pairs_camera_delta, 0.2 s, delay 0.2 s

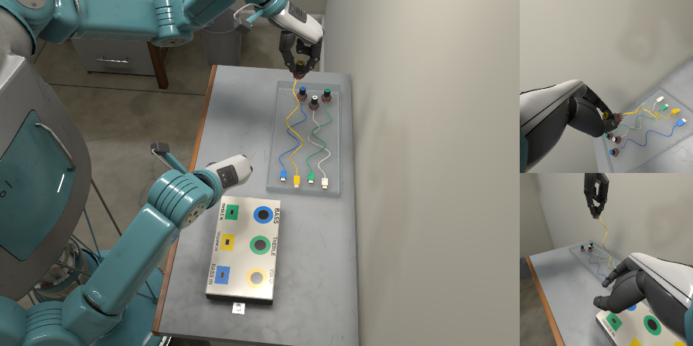R -71 -3 850, -22 2 98, 93 -31 21, 12, tips 15 28 125, 15 66 125, 6 44 74. L 80 -215 871, 1 56 83, -100 -5 4, 3, tips 15 -35 124, 16 -60 125, 7 -45 63. Base. Camera 839, 0 -56 -83

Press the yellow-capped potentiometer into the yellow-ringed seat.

R: position x=+0 y=+0 z=+0 thumb thumb_x=+0 thumb_y=+0 thumb_z=+0 index index_x=+0 index_y=+0 index_z=+0 middle middle_x=+0 middle_y=+0 middle_z=+0 | L: position x=-3 y=+37 z=-96 rotation rx=-0.2 ry=+11.8 rz=+17.5 grip=-3 thumb thumb_x=+1 thumb_y=-13 thumb_z=-4 index index_x=+2 index_y=+13 index_z=-4 middle middle_x=+0 middle_y=+0 middle_z=+0 | base forward=+0 left=+0 turn_left=+0.0
